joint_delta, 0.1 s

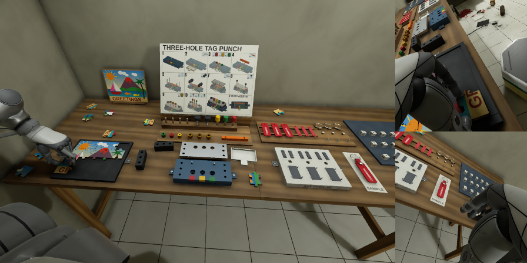R joints 49 116 -53 117 -80 42 -165, 479 -427 1049, 0 0 -100, 99 14 0, 104, tips 9 -10 133, 25 112 135, 7 113 135, -11 113 131. L joints -37 70 40 95 116 -95 -73, 252 654 870, -13 -8 -99, -47 88 -1, 20, tips 15 -25 123, 17 -74 124, 7 -48 68, -11 -46 61. Torso joints 679. Base. Head 28 42. Camera 126 40 1385, 66 35 -67, 47 -89 0

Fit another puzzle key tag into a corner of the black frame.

R500498501499499502501500 L532529453461518470516485t500489497i502511496m500500500r500500501
